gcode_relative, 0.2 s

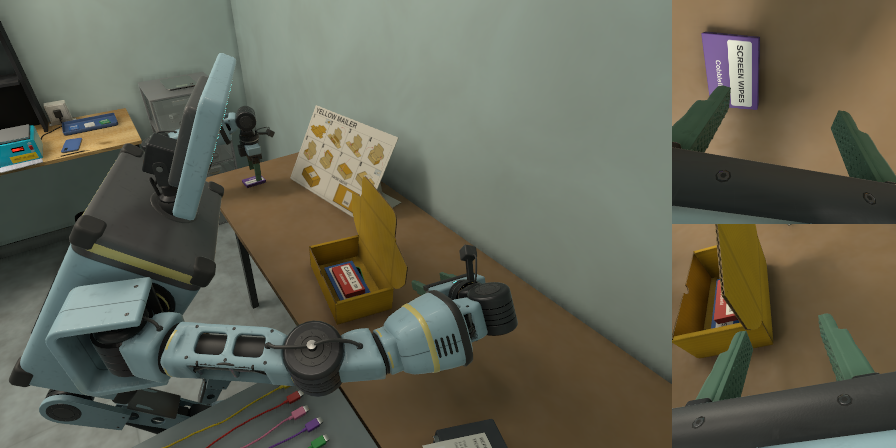R 684 -165 163, -14 86 -49, 99 17 0, 60. L 295 604 75, 0 0 -100, 24 -97 0, 90. Base. Camera 386 -755 783, 12 80 -59, 98 -17 -3

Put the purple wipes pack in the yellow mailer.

T2 G91 G1 X-13.5 Y32.9 Z-4.5 A-0.1 B-0.2 C4.9 S89.8
